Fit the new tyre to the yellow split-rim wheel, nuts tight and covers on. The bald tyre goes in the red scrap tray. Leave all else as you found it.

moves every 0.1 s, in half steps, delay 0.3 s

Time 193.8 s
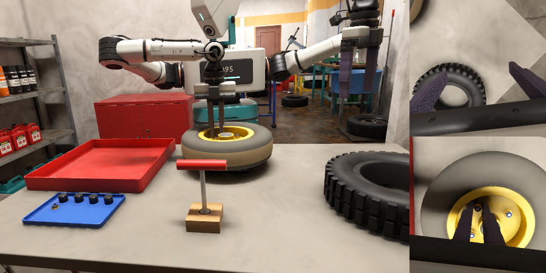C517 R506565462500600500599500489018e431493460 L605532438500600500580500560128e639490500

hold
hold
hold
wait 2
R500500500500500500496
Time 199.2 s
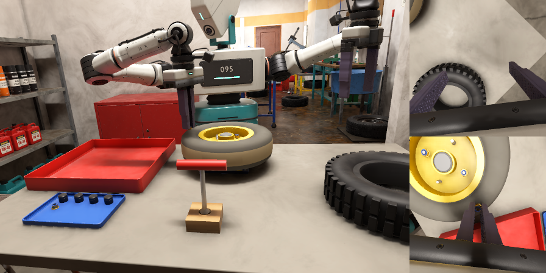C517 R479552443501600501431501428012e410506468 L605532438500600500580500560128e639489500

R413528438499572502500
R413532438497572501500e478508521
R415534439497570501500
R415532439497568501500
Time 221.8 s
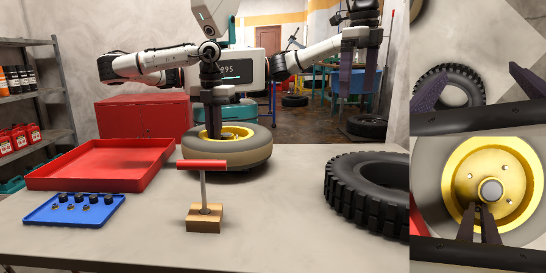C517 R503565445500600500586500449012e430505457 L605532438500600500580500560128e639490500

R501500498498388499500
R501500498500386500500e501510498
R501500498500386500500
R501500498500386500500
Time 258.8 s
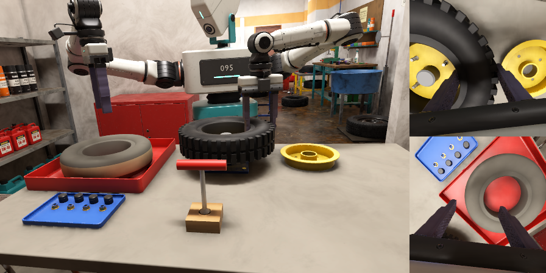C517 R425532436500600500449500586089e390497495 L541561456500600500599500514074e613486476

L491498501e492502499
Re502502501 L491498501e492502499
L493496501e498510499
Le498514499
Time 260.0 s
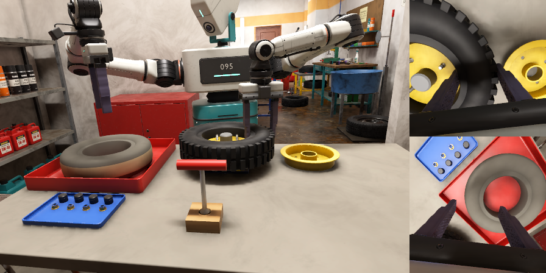C517 R425533436500600500449500586089e390497495 L541566456498600500599502514074e614487476

hold
hold
hold
L502484501499500519516
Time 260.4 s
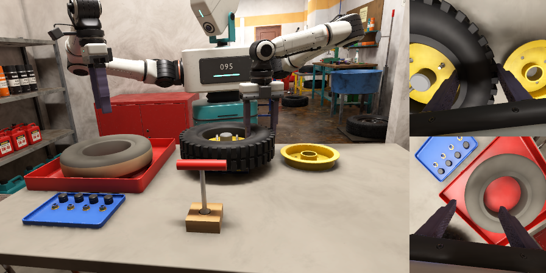C517 R425533436500600500449500586089e390497495 L541566456498600500599502514074e614487476

L502500501500500500500
hold
hold
L503504503
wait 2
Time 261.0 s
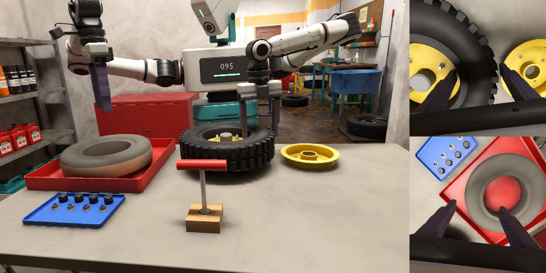C517 R425532437500600500449500586089e390497495 L541565456501600499599499514090e613487475

hold
hold
hold
hold
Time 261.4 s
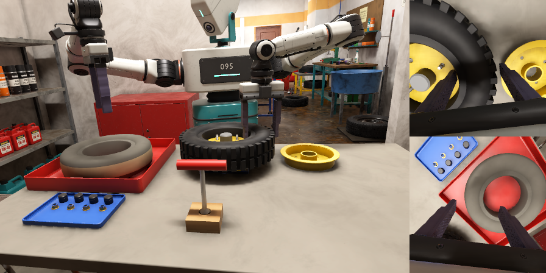C517 R425532437500600500449500586089e390497495 L541566456498600500599502514090e614488476

L502500501
L506502500501500498500
L507502499
hold
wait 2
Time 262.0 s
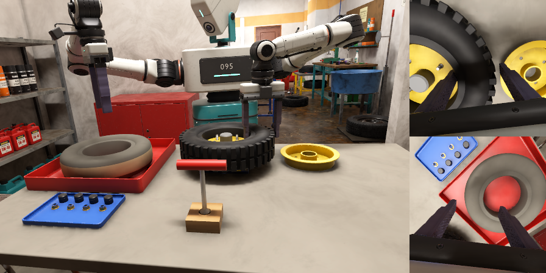C517 R425532437500600500449500586089e390497495 L542566456499600500599501514090e614488476

L496492500
L491480501498498499500
L498454499498486499500
L515434495501472498475
L547446491502450501500e533472535
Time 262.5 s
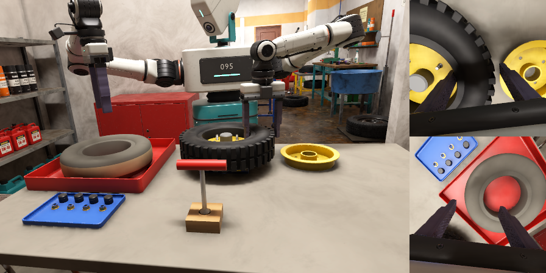C517 R426532437500600500449500586089e390497494 L542565456499600500599501514090e614487476

L574470487502430501500e555484546
L589494484502420501500e559498546
L587514484501418498500
L582534484501420498500
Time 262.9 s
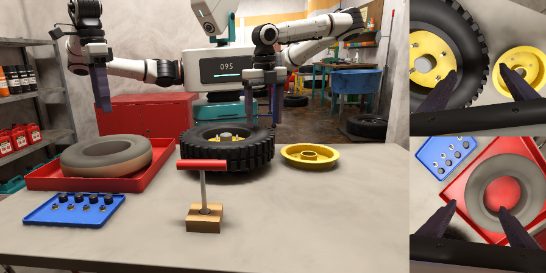C517 R425532437500600500449500586089e390497494 L548554454499600499590501543087e620482483

L575550485501424498500
L565558488501436498500
L554558490499452497500e527522519
L537544494498470499500e517514516
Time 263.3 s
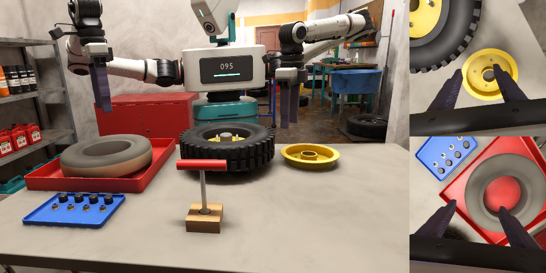C517 R425532437500600500449500586089e390497495 L565557452499600500554500584065e630484490

L523526496500484500500
L512510498
hold
L500500500
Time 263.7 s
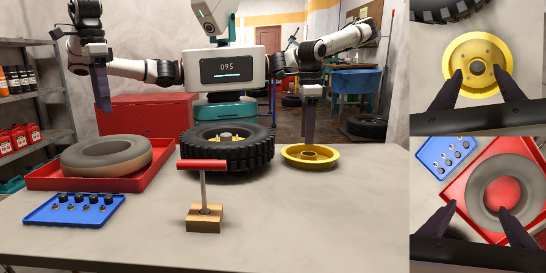C517 R425532437500600500449500586089e390498494 L578570449500600500517500598065e636490495

hold
L500502500
L501512498
L499526497
L499544497
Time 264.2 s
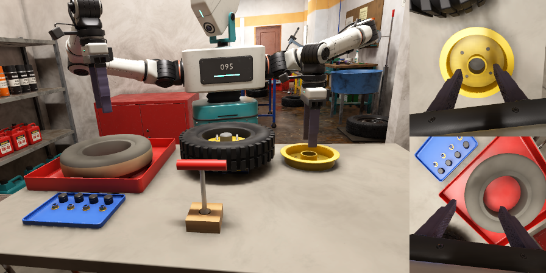C517 R425532437500600500449500586089e390498494 L579570449500600500516500599065e637490495

L498558499
L500550500
L500532500
L500514500
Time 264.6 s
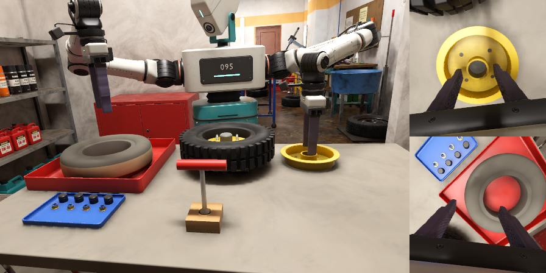C517 R425532437500600500449500586089e390497494 L578580449500600501516499599065e636494493

hold
L500500500
L500500500500500500474
hold
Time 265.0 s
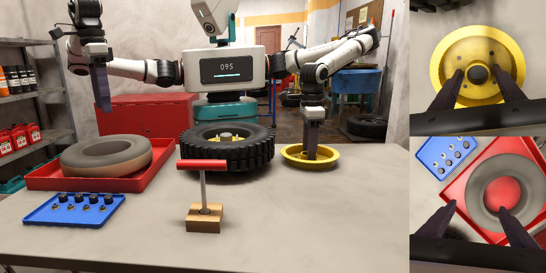C517 R425532437500600500449500586089e390497494 L578584449500600500516500599065e636496492

hold
hold
hold
hold
hold
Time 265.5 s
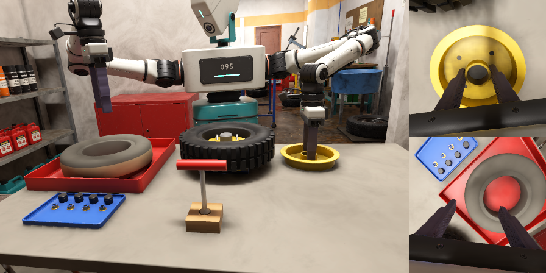C517 R425532437500600500449500586089e390497494 L578584449500600500516500599050e636496492

hold
L500488500
L498470499
L494440498e498470510
L490414498
L485396500
L478394502
L459406500
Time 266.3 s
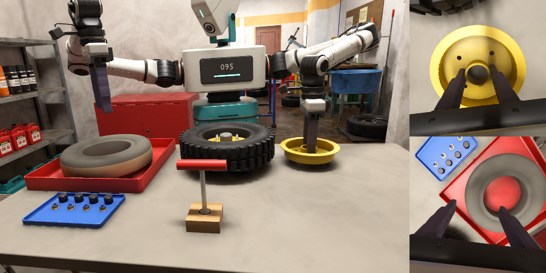C517 R426532437500600500449500586089e390497494 L577574449500600501516499599050e636491493

L438424503e458456481
L420450504e446458469
L407474505e436468461
L400488507e430476459
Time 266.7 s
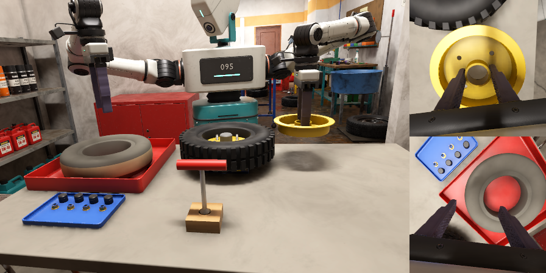C517 R426532437500600500449500586089e390497494 L569554449500600501516499599050e630482492

L400492507e426480459
L400494507e423482462
L400494507e419486467
L401494505e416490472
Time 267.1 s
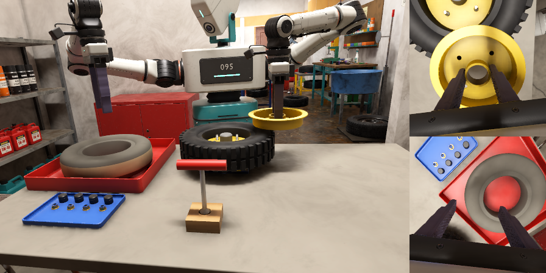C517 R425532437500600500449500586089e390497494 L547551450501600501516499599050e614476482

L401494505e415492476
L409502506e420496480
L422508505
L451514504
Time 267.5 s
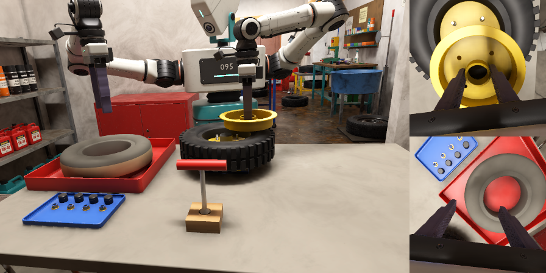C517 R425532437500600500449500586089e390497494 L528551451501600501516499599050e600474477

L478516500
L496508498
hold
hold
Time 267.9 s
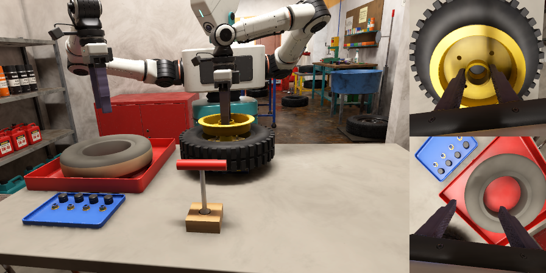C517 R425532437500600500449500586089e390497494 L513555452500600501516499599050e585475473

hold
L499502502
L499510502
L501514503
L502514501
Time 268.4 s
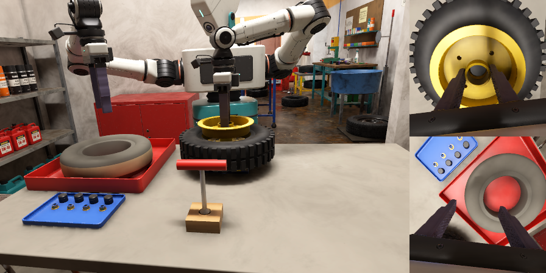C517 R425532437500600500449500586089e390497494 L513556452500600500516500599050e584476472

L500514500
L500514500
L500514500
L500512500
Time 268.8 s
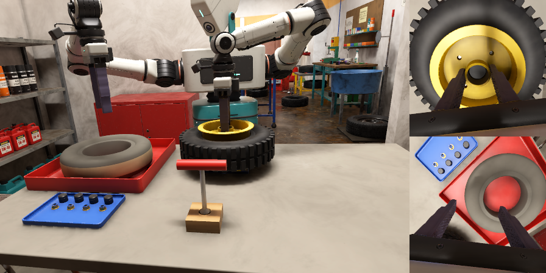C517 R425532437500600500449500586089e390497495 L513561452500600500516500599050e584478471

L499512502
L499510502
hold
hold
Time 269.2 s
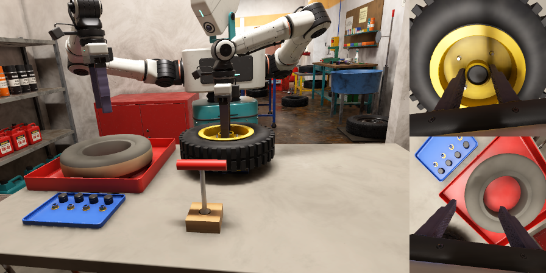C517 R425532437500600500449500586089e390497495 L513565452500600500516500599050e584480470

hold
L500494500
hold
hold
hold
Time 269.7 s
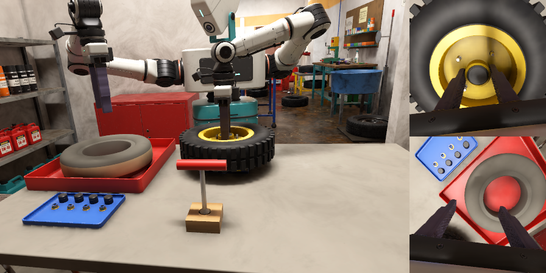C517 R425532437500600500449500586089e390497495 L513565452500600500516500599050e584480470

L500500500500500500512
hold
hold
hold
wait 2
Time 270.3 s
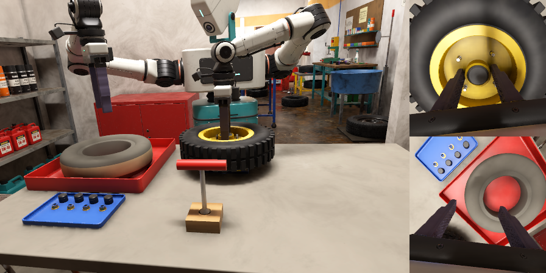C517 R425532437500600500449500586089e390497495 L513565452500600500516500599062e584480470

R495508491500506500460 L500492500
R488518482500512500460 L502480501
R481534468500524500460 L514456497
R472546456500540500460 L530434495
R467556448500556500462 L558434489
